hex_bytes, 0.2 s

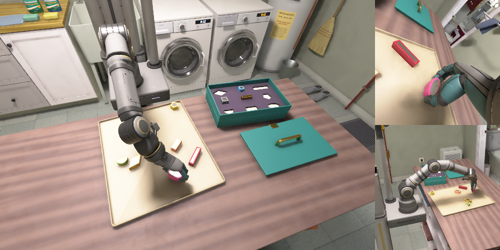R -33 575 276, 0 100 0, 91 0 -41, 44, tips 13 11 104, 20 68 105, 5 67 105. Base. Camera 1478, 1 76 65, 100 -2 0

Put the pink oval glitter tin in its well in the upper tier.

A1385F7377FE7F56C3A1D800800800800800800800800800800800800
